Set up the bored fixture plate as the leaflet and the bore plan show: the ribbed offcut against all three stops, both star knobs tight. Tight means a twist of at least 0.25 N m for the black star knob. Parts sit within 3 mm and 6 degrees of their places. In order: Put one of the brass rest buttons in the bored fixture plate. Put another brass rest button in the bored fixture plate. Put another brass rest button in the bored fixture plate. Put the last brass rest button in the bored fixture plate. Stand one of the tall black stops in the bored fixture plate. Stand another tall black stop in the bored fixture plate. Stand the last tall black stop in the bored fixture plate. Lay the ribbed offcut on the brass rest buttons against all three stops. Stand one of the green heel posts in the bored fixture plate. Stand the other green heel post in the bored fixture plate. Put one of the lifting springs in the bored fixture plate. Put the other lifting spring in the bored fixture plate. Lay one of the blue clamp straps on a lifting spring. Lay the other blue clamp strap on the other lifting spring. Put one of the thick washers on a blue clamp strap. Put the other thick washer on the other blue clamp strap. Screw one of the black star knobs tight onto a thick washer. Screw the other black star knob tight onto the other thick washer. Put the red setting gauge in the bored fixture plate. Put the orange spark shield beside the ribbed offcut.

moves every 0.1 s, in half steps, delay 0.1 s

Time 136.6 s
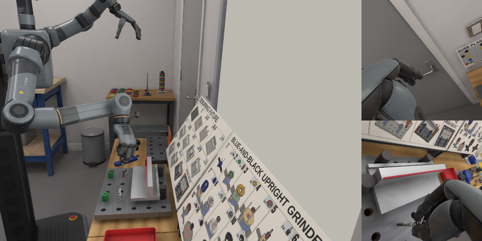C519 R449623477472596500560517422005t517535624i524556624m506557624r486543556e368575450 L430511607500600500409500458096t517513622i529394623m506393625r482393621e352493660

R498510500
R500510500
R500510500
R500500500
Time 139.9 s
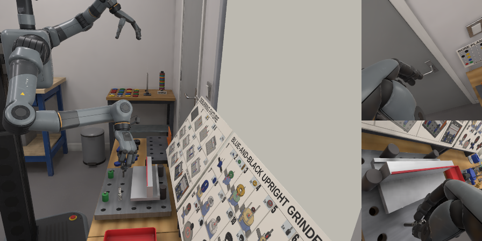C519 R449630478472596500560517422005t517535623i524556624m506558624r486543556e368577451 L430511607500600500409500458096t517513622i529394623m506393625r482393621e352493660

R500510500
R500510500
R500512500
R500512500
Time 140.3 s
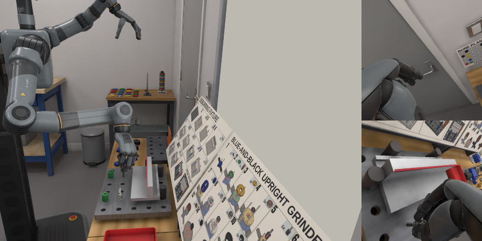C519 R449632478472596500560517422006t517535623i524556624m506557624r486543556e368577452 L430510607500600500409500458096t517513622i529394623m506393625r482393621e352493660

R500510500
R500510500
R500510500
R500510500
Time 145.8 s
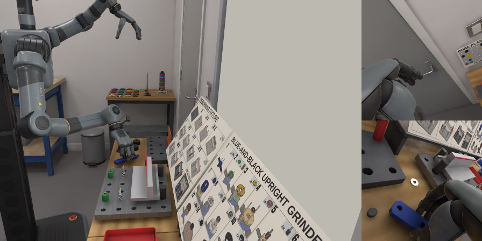C519 R442643521500600501566500425022t517529623i525567624m506567624r487541559e370589468 L430511607500600500409500458096t517513622i529394623m506393625r482393621e352493660

R512446458500456500500i499483494r500501499
R513448452500446500500
R512454448500444500500e490408408
R511460444500442500500
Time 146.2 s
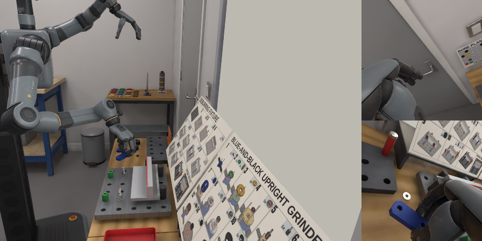C519 R444632512500600501588500453022t517528623i525567624m506567624r487542557e369578452 L430510607500600500409500458096t517513622i529394623m506393625r482393621e352493660

R510466442500442500500
R510468442500444500500
R510472440500444500500
R507478436500442500500
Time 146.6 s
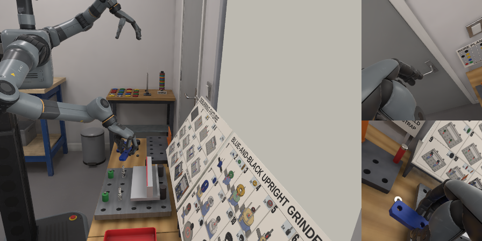C519 R447625497500600500600500499022t517528623i525567624m506567624r487542557e364547433 L430511607500600500409500458096t517513622i529394623m506393625r482393621e352493660

R507480435500442500500
R507482438500446500500
R506486451502456500500
R505492464502466500500
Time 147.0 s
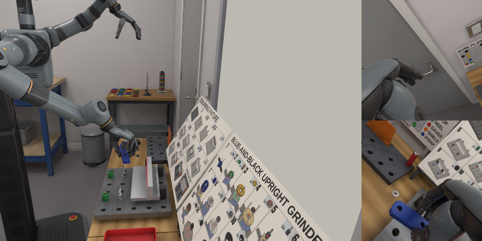C519 R448622485500600500594500535022t517528623i525567624m506567624r487542557e364529430 L430510607500600500409500458096t517513622i529394623m506393625r482393621e352493660

R504494468500472500500
R504494468498474500500e518462508
R505494470498476500500e500486502
R505494472500480500500e491498498
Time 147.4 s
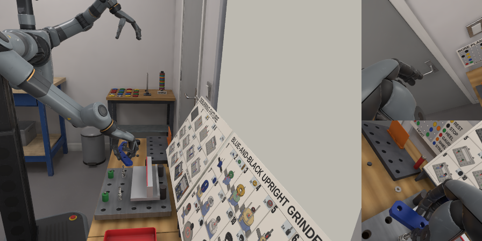C519 R449621477500600500583500556022t517528623i525567624m506567624r487542557e368517431 L430511607500600500409500458096t517513622i529394623m506393625r482393621e352493660

R502496473500480500500e494500499
R500498475498480499500e498500500
R502496475498480500500e493510498
R504496464496472501500e475546492
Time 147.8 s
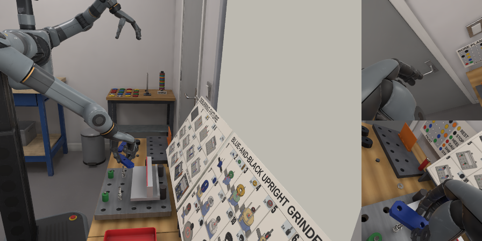C519 R449621472500600500575500566022t517528623i525567624m506567624r487542557e367517431 L430511607500600500409500458096t517513622i529394623m506393625r482393621e352493660

R506496449498460500500e459590492
R504498439500450502500e479592499
R503498437500444502500e508566506
R506498433499442502500
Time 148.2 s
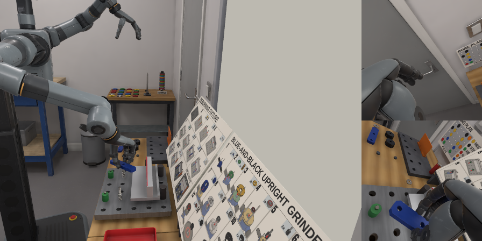C519 R450620462500600501550499586022t517528623i525567624m506567624r487542557e362531430 L430511607500600500409500458096t517513622i529394623m506393625r482393621e352493660

R508500432499442502500
R506502433499444502500
R505506435499448502500
R502512442497456503500
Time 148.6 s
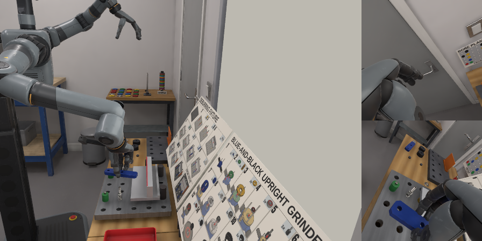C519 R452621448500600501510499599022t517528623i525567624m506567624r487542557e370540432 L430511607500600500409500458096t517513622i529394623m506393625r482393621e352493660

R502518456496466501500
R499520471496478501500
R499512488
R499502496498498500500
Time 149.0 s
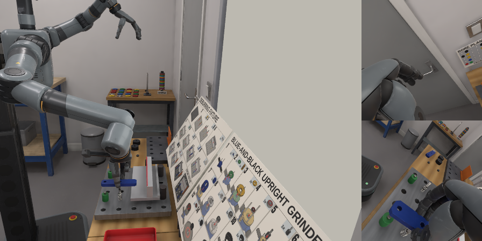C519 R452625440500600501488499599022t517528623i525567624m506567624r487542557e379545436 L430511607500600500409500458096t517513622i529394623m506393625r482393621e352493660

hold
hold
hold
hold
R499498502
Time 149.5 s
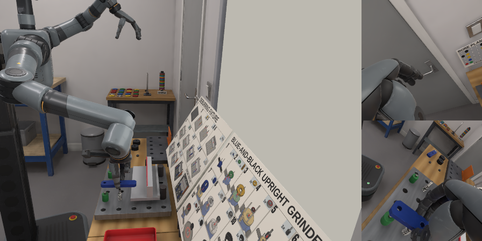C519 R452625440500600500488500599022t517528623i525567624m506567624r487542557e380546436 L430511607500600500409500458096t517513622i529394623m506393625r482393621e352493660

R497500503502498500500
R494504501
R496508501
R498508500
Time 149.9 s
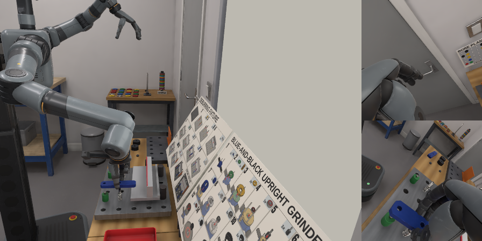C519 R452626440500600501487499599022t517528623i525567624m506567624r487542557e380546436 L430511607500600500409500458096t517513622i529394623m506393625r482393621e352493660

R500508500
R500508500
R498508500
R498508500
